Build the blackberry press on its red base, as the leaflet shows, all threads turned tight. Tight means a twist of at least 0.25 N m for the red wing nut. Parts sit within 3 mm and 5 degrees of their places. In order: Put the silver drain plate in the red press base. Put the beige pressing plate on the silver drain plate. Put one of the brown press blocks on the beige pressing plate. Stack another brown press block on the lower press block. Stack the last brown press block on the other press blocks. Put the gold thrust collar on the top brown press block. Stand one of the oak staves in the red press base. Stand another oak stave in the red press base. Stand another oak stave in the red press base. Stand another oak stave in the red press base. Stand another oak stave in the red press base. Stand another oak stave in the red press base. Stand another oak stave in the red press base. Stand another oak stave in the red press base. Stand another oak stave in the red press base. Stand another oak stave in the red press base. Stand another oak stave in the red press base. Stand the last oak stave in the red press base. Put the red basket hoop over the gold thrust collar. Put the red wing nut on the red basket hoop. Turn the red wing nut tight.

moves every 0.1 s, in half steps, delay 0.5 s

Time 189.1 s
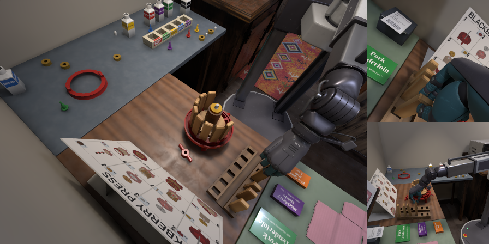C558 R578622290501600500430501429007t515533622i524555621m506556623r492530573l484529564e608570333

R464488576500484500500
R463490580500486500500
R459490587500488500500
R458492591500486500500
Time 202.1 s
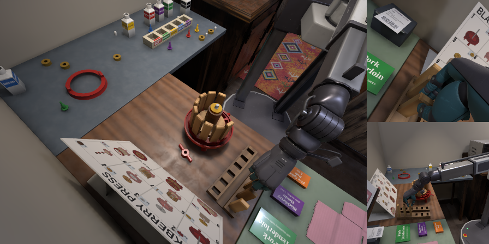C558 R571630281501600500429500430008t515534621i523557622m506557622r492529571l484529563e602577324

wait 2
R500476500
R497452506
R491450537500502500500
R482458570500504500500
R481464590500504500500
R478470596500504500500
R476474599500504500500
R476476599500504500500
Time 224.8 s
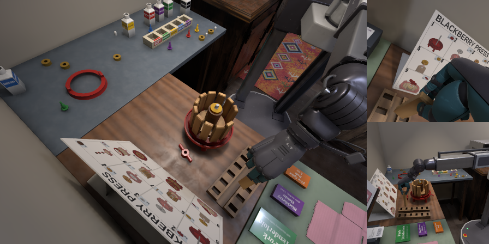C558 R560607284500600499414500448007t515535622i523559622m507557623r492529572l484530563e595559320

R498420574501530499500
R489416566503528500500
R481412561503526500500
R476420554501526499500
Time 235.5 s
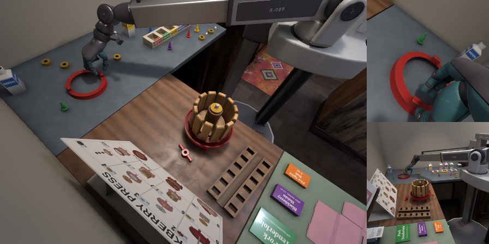C558 R422648404501600499423500436025t515527622i524567623m506567623r492531578l482532570e464593423

Ri500499500m501500500
Rm500501500
hold
hold
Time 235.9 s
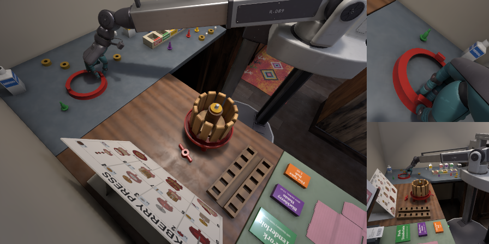C558 R421652403500600499424500435013t515532622i524562623m506559623r492531578l482532570e464597422

hold
Ri500499500
hold
hold
Ri500497499
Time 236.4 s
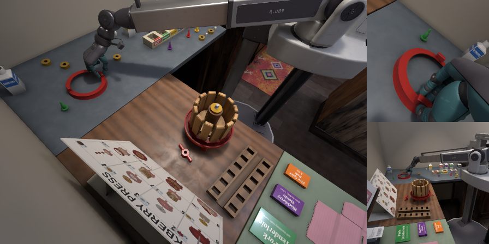C558 R421652403500600499424500435013t515531622i524560622m506558623r492531578l482532570e464597423

Ri500495499
R501498496
Rt500507499i499504501m500497499
R503498497t502519493i498499499m500491495r500499496l501500498
Rt503530486i497492497m499485492l502499496
Rt504529485i498487496m499483491r500499496
Rr500499497l502498496
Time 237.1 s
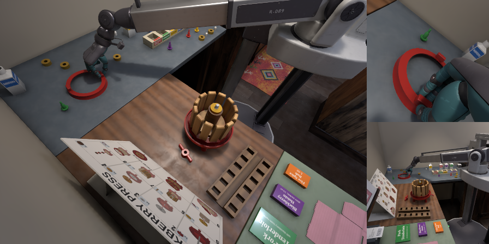C558 R421652403500600499424500435011t515531622i524557622m506558623r492531578l482532570e464597423

Rl502498497
hold
hold
Rt503528486
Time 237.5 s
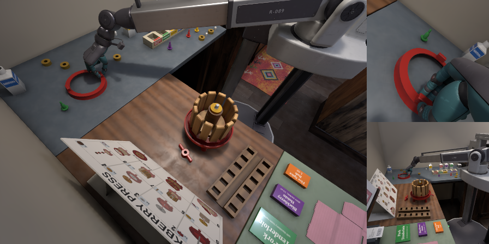C558 R422652403500600499424500435006t515536621i523558622m506557622r492531575l482532567e464597422

Ri498488496
hold
hold
hold
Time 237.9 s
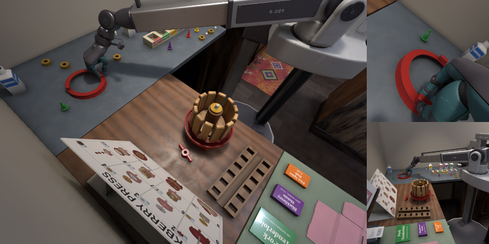C558 R422652403500600499424500435006t516535621i523557622m501555622r492530574l484529564e464597422

hold
R511482491
R523464480
R543454464500502500500
R562448449500504500500
R570446440500510500500
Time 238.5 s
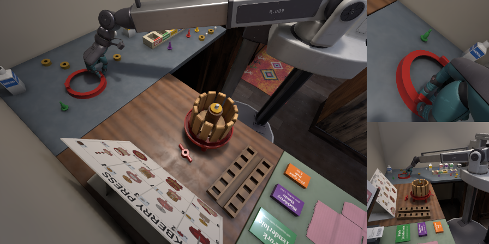C558 R422652403500600499424500435006t516535621i523557622m501555622r492530573l484529564e464597422

R570448434499518501500
R569450433499526501500
R569450433499532501500
R569452435497534503500
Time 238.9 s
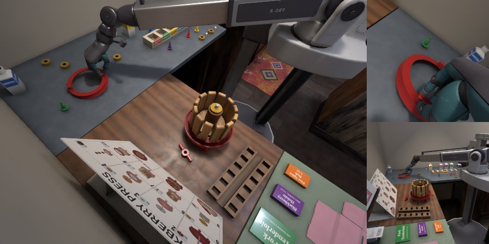C558 R425647400500600499424500435005t517536621i523558622m501555622r492530573l484529564e470591419

R569456438499536504500
R568458440499536504500
R569456438499536504500
R575456438499534501500
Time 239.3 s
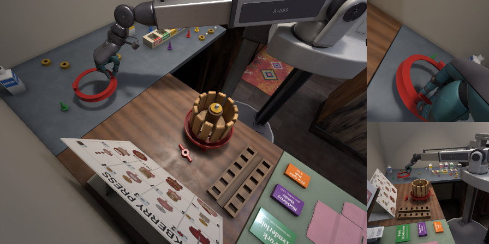C558 R442635386500600499416499446005t517536621i523558622m501555622r492530573l484529564e488581405

R578458441499530501500
R563468454500528503500
R548476465501530501500
R541480472501530501500
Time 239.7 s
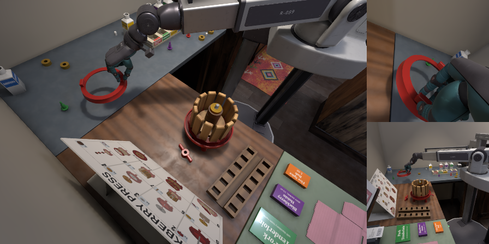C558 R457625372497600499404497471005t517536621i523558622m501555622r492530573l484529564e508573389

R544480472500530503500
R562472461500530503500
R580466453500530503500
R588464453501532501500
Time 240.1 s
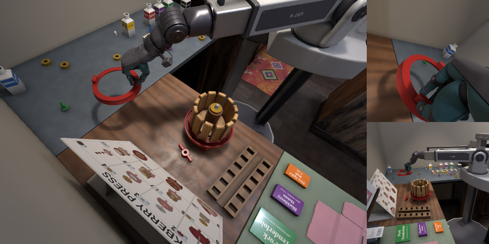C558 R471617362495600499400495492005t517536621i523558622m501555622r492530573l484529564e526566374

R588466456501534501500
R588470456503536503500
R590472457503536503500
R590474457503536500500
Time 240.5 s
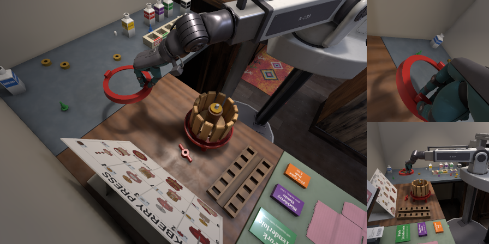C558 R483611355493600501402493518005t517536621i523559622m501555622r492530573l484529564e537563363

R591476458503536500500
R591478458503536500500
R595482457504532498500
R598488454504524498500
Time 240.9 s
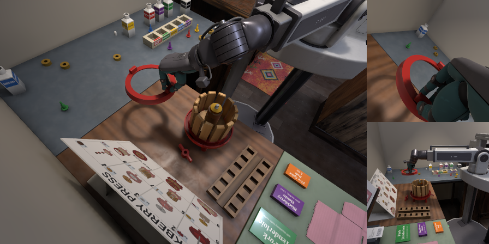C558 R503604345491600504410490543005t517536621i523559622m501555622r492530573l484529564e553557350

R598496454501518499500
R593512457
R583528459
R554542470501500496500
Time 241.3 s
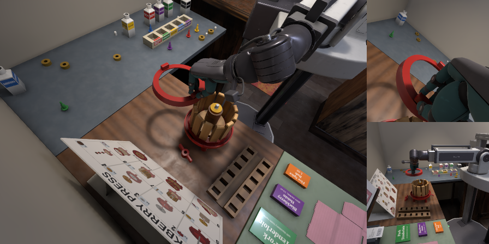C558 R523598337491599508425488565005t517536621i523559622m501555622r492530573l484529564e567553336

R526546483
R508530491
hold
hold
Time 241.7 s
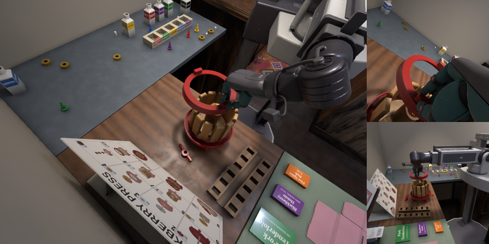C558 R544598328491599510435486575005t517536621i523559622m501555622r492530573l484529564e582553325

hold
hold
hold
R497502500
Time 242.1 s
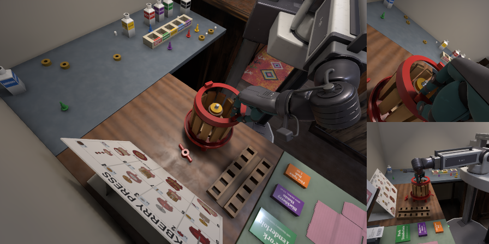C558 R552605324492599510435487575005t517536621i523559622m501555622r492530573l484529564e588559322

hold
hold
hold
R497502500501498501500
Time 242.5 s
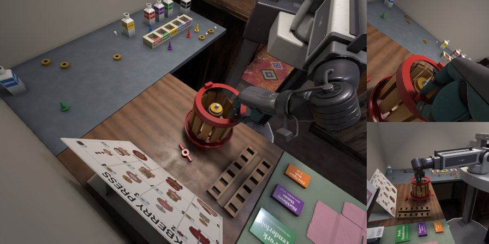C558 R552606324493599510435488575005t517536621i523559622m501555622r492530573l484529564e588559322

R497506500503496503500
R499510501503494503500
R499510501500494503500
R499510501500494503500
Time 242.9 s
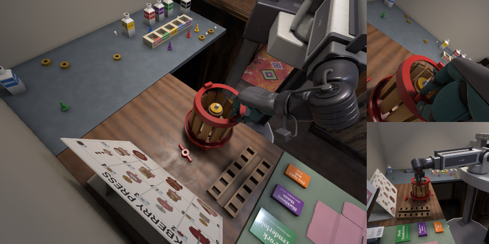C558 R552606324493599510435488575005t517536621i523559622m501555622r492530573l484529564e588559322

R499510499501494501500
R499510499501496501500
R499510499
R499510499
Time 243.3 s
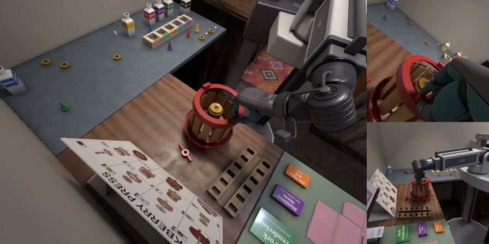C558 R552608324491599511433486572005t517536621i523559622m501555622r492530573l484529564e588561323

R499510499
R499510499
R499510499
R499512499
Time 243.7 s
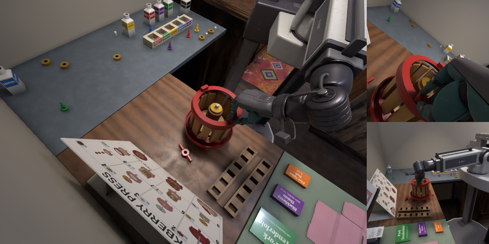C558 R551610324490599511430485570005t517536621i523559622m501555622r492530573l484529564e590563324

R500510500
R500506500
hold
R499502499
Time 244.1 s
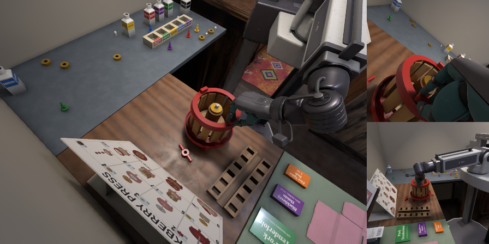C558 R551612324489599511430485570005t517536621i523559622m501555622r492530573l484529564e590565324

hold
R499504499t501520491i499490497m503489494l499500500
Rt500506498i500497499m501497498l499500500
R499504499t500499500i500501500m500501500l501500500
Rl501500500
R499502499t500499500
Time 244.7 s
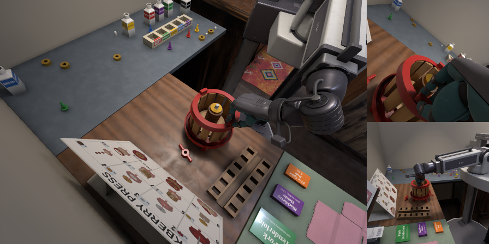C558 R551614324489599511430485570005t517536621i523559622m501555622r492530573l484529564e590567324

Ri499500500m500501500
Rt499497500i500503501m500505500r500500501l500501502
Rt498493500i500508500m502510500r500501503
R499496499t498491501i500508501m503511501l499502505
R499478499t499494501i500505500r499501503
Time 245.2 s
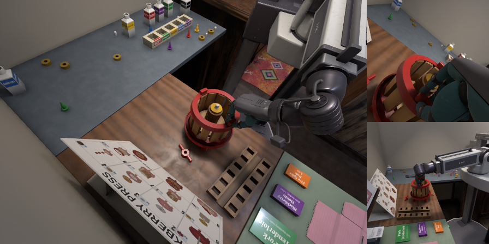C558 R551614324489599511430485570010t517534621i524561622m501557622r492530573l484529563e590567324

R499462499i500503500m503503501
R499458499i500500499m503501500l500501502
R499462499l500501502
R499478499t500501500
hold
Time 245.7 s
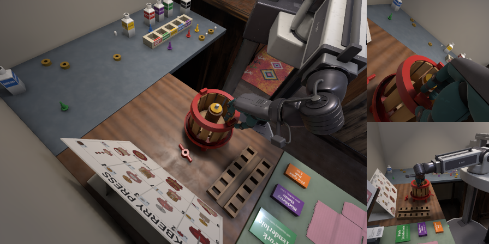C558 R551613324489599511430485570026t516527621i523568624m503567623r492531576l483530567e590567324

Rl500501502
hold
hold
B497505500
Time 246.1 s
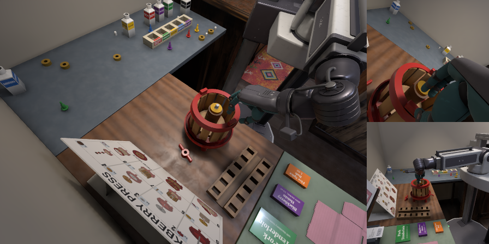C558 R552605324489599511430485570028t515525622i523569623m506569623r491531578l483531569e590560324

B493513500
R503498500 B489521500
B486529500
B483535499
B480540499
B477544500
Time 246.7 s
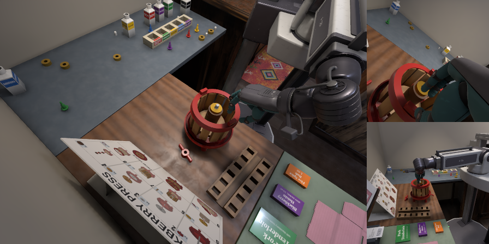C558 R552605325490599511430485570027t515526622i523569623m506569623r491531579l482532570e591559324

B476546500
B476547499
B477546499
B479543500
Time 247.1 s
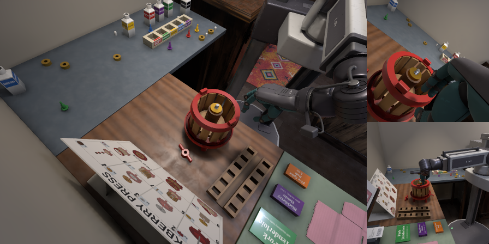C558 R565605326489599511430485570027t515526622i523569623m506569623r491531579l482532570e604559326

B481538500
B483533499
B487526499
B491518500
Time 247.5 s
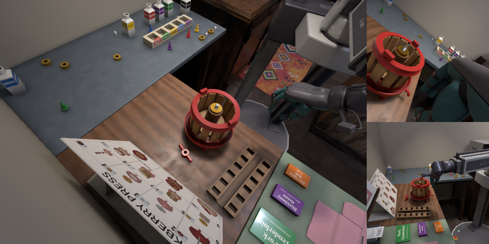C558 R588604330489599511431485570027t515526622i523569623m506569623r491531579l482532570e626559329

B495509500
hold
hold
hold
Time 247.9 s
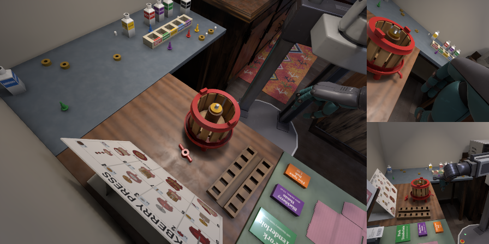C558 R607604332489599511431484570027t515526622i523569623m506569623r491531579l482532570e645559331

hold
R480482493500496497500t500498500i500502500m500502500
R454470483500490494500t500494500i500506500m500506500
R428474473501484493500
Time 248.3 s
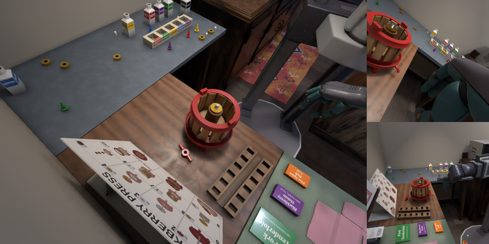C558 R612604333489599511431485570027t515526622i523569623m506569623r491531579l482532570e650559332

R409482464501480493500
R400486459500480492500
R400490456500478492500
R398490454501478493500
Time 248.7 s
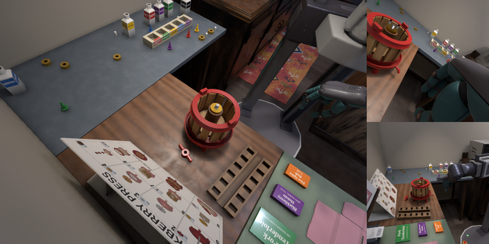C558 R610603332490599511430485570028t515526622i523569623m506569623r491531579l482532570e649558332

R398490454501482493500
R398492454501482493500
R400492456501480493500
R400490459501478493500
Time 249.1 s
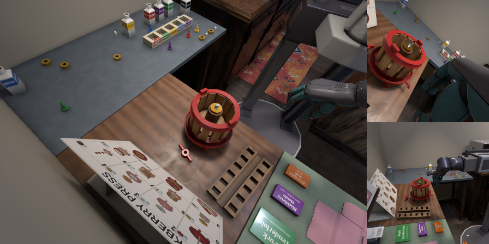C558 R593598325495599510420490560039t515521622i523574623m506575623r491531579l482532570e633552327

R399490460501478493500
R398488464502478491500
R394486472504478493500
R395482489503478494500
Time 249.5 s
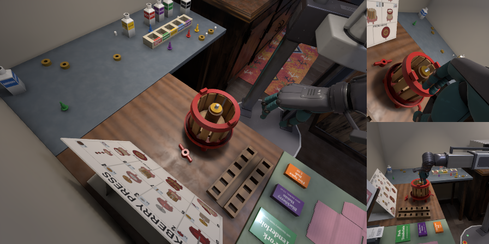C558 R571596316501599511412495547039t515521622i523575623m506575623r491531579l482532570e612549319

R400482507504478493500
R414502527504478493500
R431528538504478493500
R455564529505478494500
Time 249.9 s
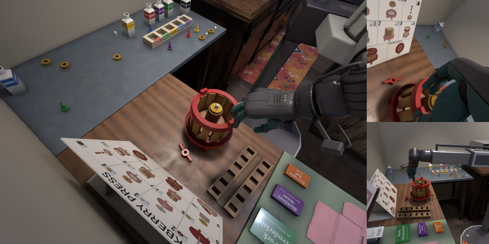C558 R549593307506599514405501532039t515521622i523575623m506575623r491531579l482532570e591545312

R472592513505478494500
R483606501505478494500
R487608499505478494500
R491608498507478495500
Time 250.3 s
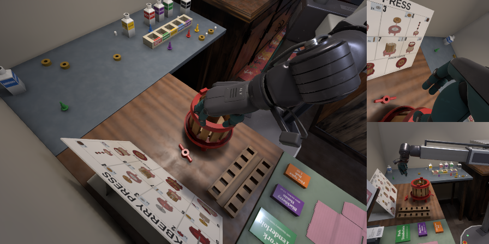C558 R529590307509598518402506518039t515521622i523575623m506575623r491531579l482532570e569542314

R493606496507478495500
R496604496507480495500
R497598497504484496500
R500578497503488497500
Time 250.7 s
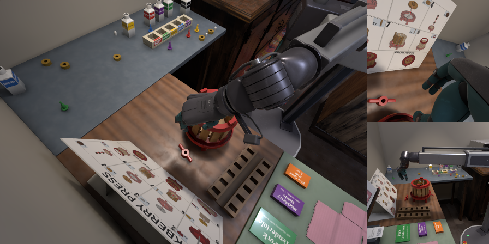C558 R520609313511596524401512499039t515521622i523575623m506575623r491531579l482532570e562557319

R501556499501492499500
R501530499
hold
R501500499
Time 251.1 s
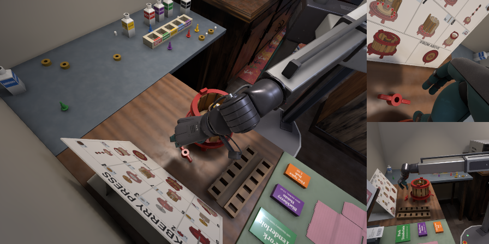C558 R518629313511595530402516486039t515521622i523575623m506575623r491531579l482532570e559577319

hold
hold
hold
hold
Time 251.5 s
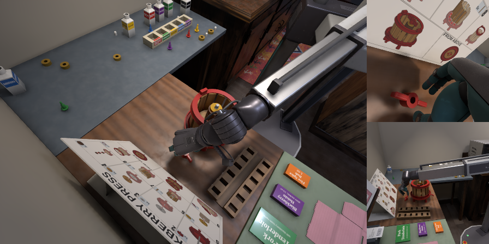C558 R518645312510594533404518478039t515521622i523575623m506575623r491531579l482532570e558588320

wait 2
R500518500501504501500t500504500i500498500m500496500
R500538500501506501500t500506500i500497500m500495500
R499546499501506501500m500495500
R499540499500506500500t500505500i500497500m500495500
R500524497500504500500t500504500m500495500
Rt500499500i500497500m500495500
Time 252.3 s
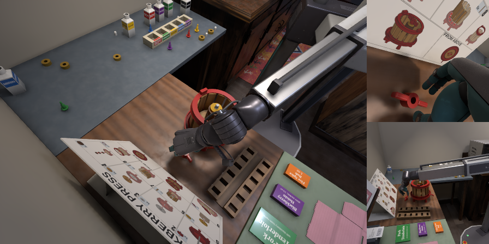C558 R518645312510594533404518478039t515521622i523575623m506575623r491531579l482532570e558589320

Rm500495500
Ri500497501m500495500
Rm500499500
Ri500496500
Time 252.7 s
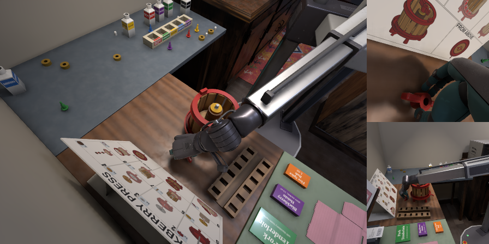C558 R518655312511594533403518483028t515526622i523571623m506568623r491531579l482532570e558596318

Ri500493499
Ri500492499
Rt500505499i500497499m500497499
Rt501513497i499495499m500493498r500499496l500500498
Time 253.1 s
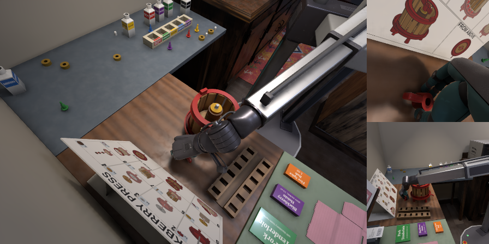C558 R518655312511594533403517483026t515525622i523568623m506563623r491531579l482532570e558597318

Rt502521494i499493498m500490496l501499496
Rt502521493i499490497r501499496
R500496500i498489497m499491496r501499496l502500496
R500478500i498488497r500499496l502500496
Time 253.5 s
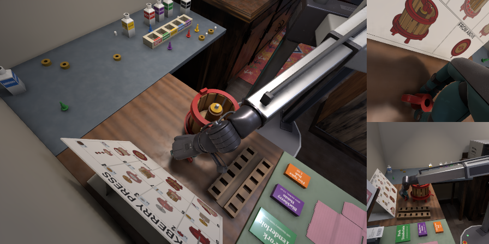C558 R518655312511594533403517483025t515524622i524563623m506564623r491531579l482532570e558597318

R500454500500496500500m499490496r500499496
R503428503500488500500r500499496l501499496
R504406504500482500500
R503396505501480499500r500499496l500499497
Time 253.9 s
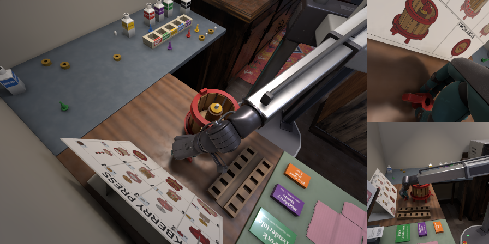C558 R518655312511594533403517483020t515527622i524563623m507561623r492531575l483531566e558597318

R500392506501478499500t502519494r500499496l500500498
R496392510500478500500
R495394514500478500500r500500496l500501498
R510410528500478500500
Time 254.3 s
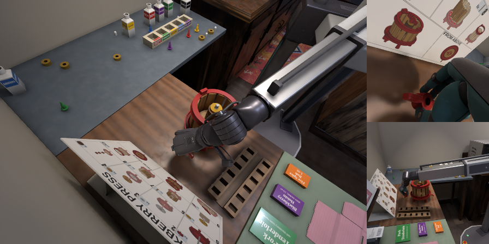C558 R518643313509594534404517477020t515528622i524564623m506561623r492529571l484531561e558589320

R530430541500480500500
R554448554500480500500r500500497
R570462563500478500500
R579474565499478499500
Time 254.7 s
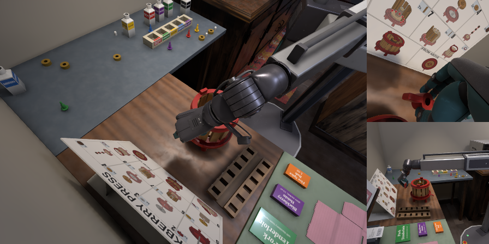C558 R518620315504594535409518462020t515527622i524563623m506561623r492528568l484531558e560569324

R575486560500480497500
R556504545501486499500
R534518528501490499500
R516516512501494499500
